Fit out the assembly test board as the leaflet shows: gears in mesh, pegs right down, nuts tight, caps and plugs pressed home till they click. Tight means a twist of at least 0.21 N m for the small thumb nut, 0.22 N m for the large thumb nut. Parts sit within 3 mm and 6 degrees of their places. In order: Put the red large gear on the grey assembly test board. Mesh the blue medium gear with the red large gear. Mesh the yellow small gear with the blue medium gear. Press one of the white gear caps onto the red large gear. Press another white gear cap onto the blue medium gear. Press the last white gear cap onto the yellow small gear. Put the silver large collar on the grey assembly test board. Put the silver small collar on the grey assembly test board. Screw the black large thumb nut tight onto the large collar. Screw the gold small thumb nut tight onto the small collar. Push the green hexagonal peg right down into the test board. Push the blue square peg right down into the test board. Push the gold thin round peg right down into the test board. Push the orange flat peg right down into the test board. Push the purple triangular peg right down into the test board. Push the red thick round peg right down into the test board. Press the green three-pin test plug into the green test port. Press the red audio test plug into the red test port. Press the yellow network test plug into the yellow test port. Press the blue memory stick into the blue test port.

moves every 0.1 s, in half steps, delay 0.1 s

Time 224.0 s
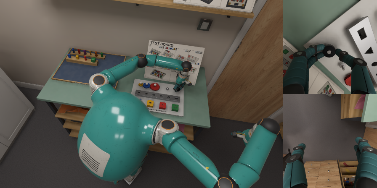C553 R628703324500600500518500598126t500425646i512574647m488574647e576660273 L579746452500600501420500440026t500522645i512479646m488478646e505688462

L499498502500598500500
L499498502500562500500
hold
L499498502500504500500
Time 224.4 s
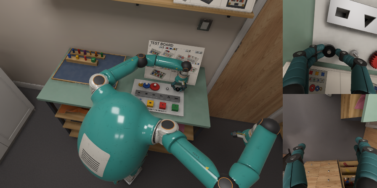C553 R628703324500600500518500598126t500425646i512574647m488574647e576660273 L579746453500600501400500502026t500522645i512479646m488478646e504688462

hold
hold
L500498500500498500500t500481492i500515495m500515495
L500498500500496500500t500493498i500505499m500505499
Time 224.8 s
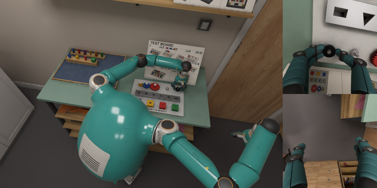C553 R628703324500600500518500598126t500425646i512574647m488574647e576660273 L579746453500600501400500504026t500522645i512479646m488478646e504688462

L499498502500492500500t500501500i500499500m500499500
L499500502500486500500t500502500i500498500m500498500
L499500502500468500500t500503500i500497500m500497500
L499500502500450500500t500503500m500497500
